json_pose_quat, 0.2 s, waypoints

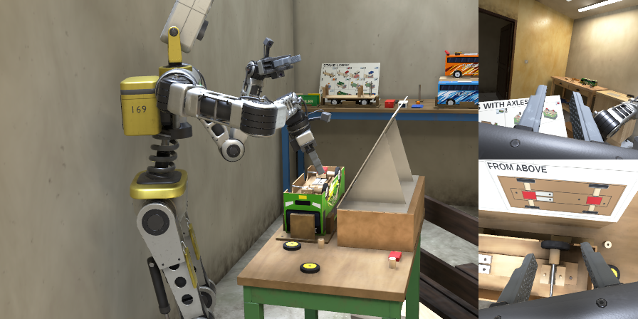R 457 -154 204, 40 -5 -91, -4 -100 4, 58. L 410 96 505, 53 -82 22, -83 -55 -7, 31. Base. Camera 201 -2053 665, 1 98 -22, 100 -2 -4
{"right": {"position": [0.457, -0.154, 0.204], "rotation": [0.023, 0.978, -0.016, 0.207], "gripper": 0.058}, "left": {"position": [0.410, 0.096, 0.505], "rotation": [0.348, 0.537, -0.320, 0.698], "gripper": 0.031}, "base": [0.000, 0.000, 0.000]}

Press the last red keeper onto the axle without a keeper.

{"right": {"position": [0.456, -0.214, 0.194], "rotation": [0.023, 0.979, -0.013, 0.204]}, "left": {"position": [0.411, 0.096, 0.505], "rotation": [0.345, 0.536, -0.318, 0.702]}}
